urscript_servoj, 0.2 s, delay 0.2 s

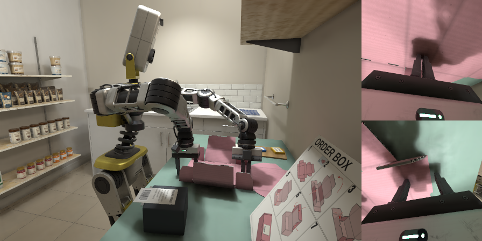R joints 99 25 -121 124 -102 63 7, 317 -74 16, 6 1 -100, -100 -5 -6, 64. L joints 88 -5 -116 44 -60 60 -46, 551 -59 17, 2 -26 -96, 100 6 0, 6. Torso joints 449. Base. Camera 539 -848 405, -30 93 -20, 95 31 0
servoj([1.7303, 0.4317, -2.1077, 2.1593, -1.7791, 1.1028, 0.1259]) # right
rq_move(108) # right
servoj([1.5431, -0.0807, -2.0293, 0.7724, -1.0526, 1.0409, -0.7943]) # left
rq_move(242) # left
set_torso([0.449])
set_base([0.000, 0.000, 0.0000])

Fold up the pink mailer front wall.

servoj([1.7311, 0.4288, -2.1166, 2.1526, -1.7810, 1.0918, 0.1218]) # right
servoj([1.5230, -0.0893, -2.0322, 0.7478, -1.0542, 1.0389, -0.8096]) # left
rq_move(237) # left
set_base([0.000, 0.000, 0.0001])
